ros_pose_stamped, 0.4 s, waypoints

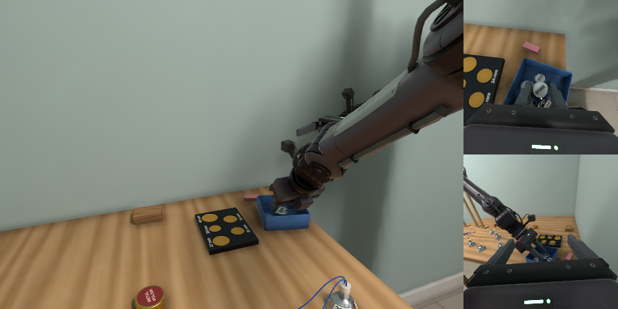R 434 -4 193, 31 95 -10, 95 -32 -2, 110. L 468 129 36, 51 -36 -78, -58 -82 0, 36. Camera 208 722 392, 54 -78 -33, -82 -57 -1
right_pose: {position: {x: 0.4339, y: -0.0043, z: 0.1928}, orientation: {x: -0.606, y: -0.427, z: -0.538, w: 0.400}}
right_gripper: {position: 0.1100}
left_pose: {position: {x: 0.4678, y: 0.1286, z: 0.0359}, orientation: {x: 0.899, y: -0.285, z: 0.317, w: 0.101}}
left_gripper: {position: 0.0362}

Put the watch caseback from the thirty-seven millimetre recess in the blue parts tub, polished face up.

right_pose: {position: {x: 0.4339, y: -0.0043, z: 0.1928}, orientation: {x: -0.606, y: -0.428, z: -0.539, w: 0.400}}
left_pose: {position: {x: 0.4673, y: 0.1289, z: 0.0223}, orientation: {x: 0.898, y: -0.285, z: 0.319, w: 0.100}}
left_gripper: {position: 0.0334}
